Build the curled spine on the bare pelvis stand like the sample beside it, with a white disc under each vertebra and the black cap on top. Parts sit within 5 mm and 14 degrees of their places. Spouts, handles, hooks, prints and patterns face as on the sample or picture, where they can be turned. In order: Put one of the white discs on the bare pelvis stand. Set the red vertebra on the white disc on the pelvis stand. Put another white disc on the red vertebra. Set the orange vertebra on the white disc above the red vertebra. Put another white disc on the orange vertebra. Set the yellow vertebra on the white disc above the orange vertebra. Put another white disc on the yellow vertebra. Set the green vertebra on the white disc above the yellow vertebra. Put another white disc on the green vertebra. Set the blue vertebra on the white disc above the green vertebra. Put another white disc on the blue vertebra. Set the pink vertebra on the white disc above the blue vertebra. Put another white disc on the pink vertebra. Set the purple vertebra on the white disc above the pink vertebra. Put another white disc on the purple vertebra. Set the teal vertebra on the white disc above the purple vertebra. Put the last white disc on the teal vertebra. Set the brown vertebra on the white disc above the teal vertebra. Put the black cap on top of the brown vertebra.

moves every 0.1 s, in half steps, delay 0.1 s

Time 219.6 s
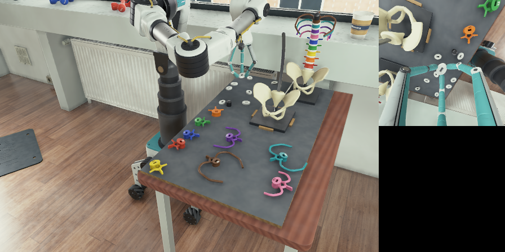C534 R553634555508599513420498560026t500481700i518511700m484510699e500584475

R520436463505454486500
R518436464503454488500
R518436464502456486500
R518436464504456485500
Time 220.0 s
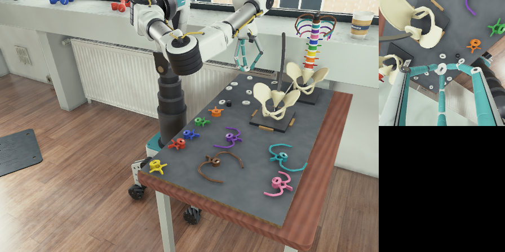C534 R557624549511598519407503536026t500481700i518511700m484510699e495580471

R518436464503456483500
R518436464503454483500
R518438464503454483500
R518438464503456483500
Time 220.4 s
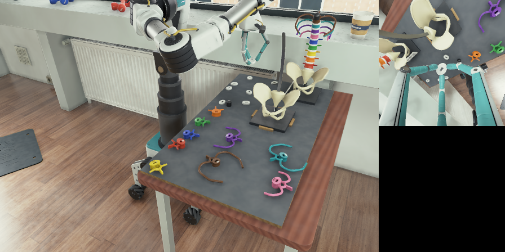C534 R560613543514596524401512511026t500481700i518511700m484510699e491577469

R520440463501456482500t500504499i495496498m503497499
R521440465501456482500
R521440465500456480500
R520438466500458480500
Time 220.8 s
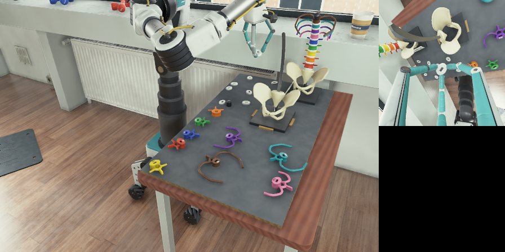C534 R564601535518594530404524482026t500481700i517511700m483509699e488575468

R520438466499458478500
R520440466499458478500
R521442465499458478500
R521442465499458478500
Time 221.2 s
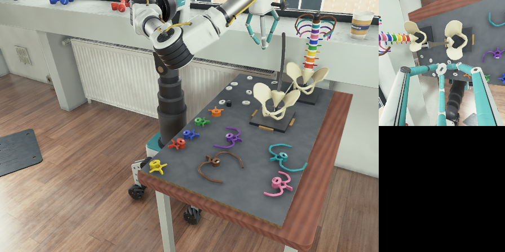C534 R568593530521592534414534462026t500481700i517511700m483509699e488573468

R521442465498458477500
R522442466498458477500
R524444465499458476500
R525446467499460476500
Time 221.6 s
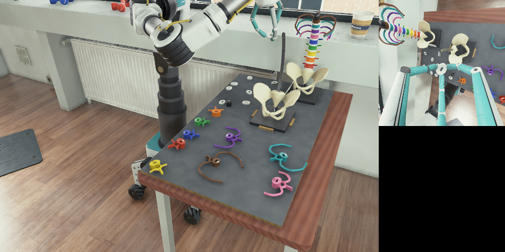C534 R572583524523589539431544443026t500481700i517511700m483509699e489571468

R525452469498462477500
R523456473496466478500
R522468479496472481500
R519480486498476484500
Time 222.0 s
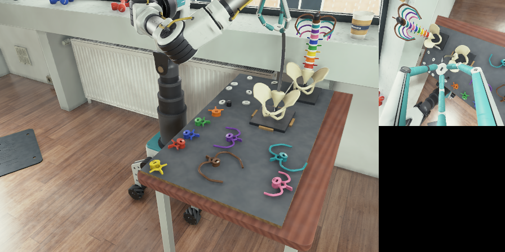C534 R576575518526586544451551429026t500481700i517511700m483509699e491569469

R518494497499484488500
R515506507498488491500
R512514513
R508516514
